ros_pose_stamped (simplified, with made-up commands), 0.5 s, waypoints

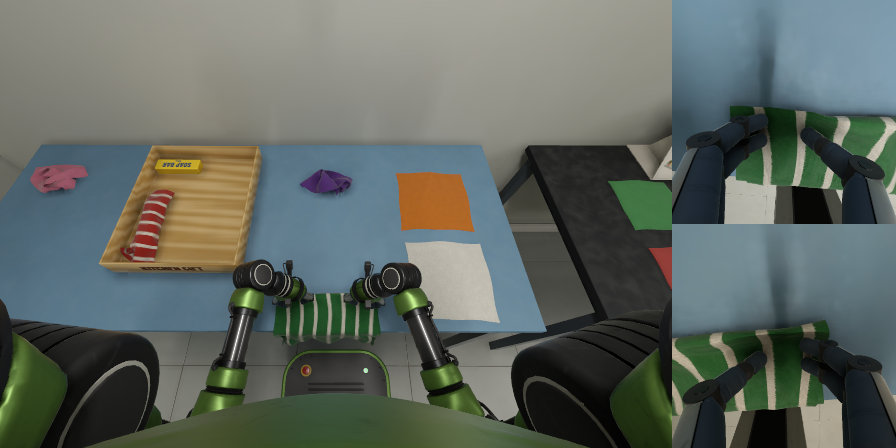R 314 -85 18, 0 -1 -100, 0 -100 1, 35, tips 0 -27 145, 12 25 146, -12 25 146. L 317 127 18, 0 2 -100, 0 -100 -2, 34, tips 0 26 145, 12 -25 147, -12 -25 146. Base. Head 0 60. Camera 94 0 880, 50 0 -87, 0 -100 0
right_pose: {position: {x: 0.3136, y: -0.0850, z: 0.0182}, orientation: {x: 1.000, y: 0.002, z: 0.002, w: 0.006}}
right_gripper: {position: 0.0346}
right_thumb: {thumb_x: 0.0000, thumb_y: -0.0268, thumb_z: 0.1453}
right_index: {index_x: 0.0115, index_y: 0.0249, index_z: 0.1465}
right_middle: {middle_x: -0.0115, middle_y: 0.0249, middle_z: 0.1465}
left_pose: {position: {x: 0.3170, y: 0.1266, z: 0.0178}, orientation: {x: -1.000, y: 0.000, z: 0.001, w: 0.008}}
left_gripper: {position: 0.0345}
left_thumb: {thumb_x: 0.0000, thumb_y: 0.0264, thumb_z: 0.1454}
left_index: {index_x: 0.0115, index_y: -0.0254, index_z: 0.1468}
left_middle: {middle_x: -0.0115, middle_y: -0.0250, middle_z: 0.1461}
base: {forward: 0.0000, left: 0.0000, turn_left: 0.000}
head: {pan: -0.001, tilt: 1.052}

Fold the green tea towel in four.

right_pose: {position: {x: 0.3876, y: -0.0856, z: 0.0160}, orientation: {x: 1.000, y: 0.001, z: 0.001, w: 0.007}}
right_gripper: {position: 0.0358}
right_thumb: {thumb_x: 0.0000, thumb_y: -0.0273, thumb_z: 0.1458}
right_index: {index_x: 0.0115, index_y: 0.0255, index_z: 0.1464}
right_middle: {middle_x: -0.0115, middle_y: 0.0253, middle_z: 0.1467}
left_pose: {position: {x: 0.3905, y: 0.1278, z: 0.0146}, orientation: {x: -1.000, y: 0.000, z: 0.003, w: 0.007}}
left_gripper: {position: 0.0377}
left_thumb: {thumb_x: 0.0000, thumb_y: 0.0276, thumb_z: 0.1456}
left_index: {index_x: 0.0115, index_y: -0.0281, index_z: 0.1485}
left_middle: {middle_x: -0.0115, middle_y: -0.0248, middle_z: 0.1464}
base: {forward: 0.0001, left: 0.0001, turn_left: 0.000}
head: {pan: -0.002, tilt: 1.051}
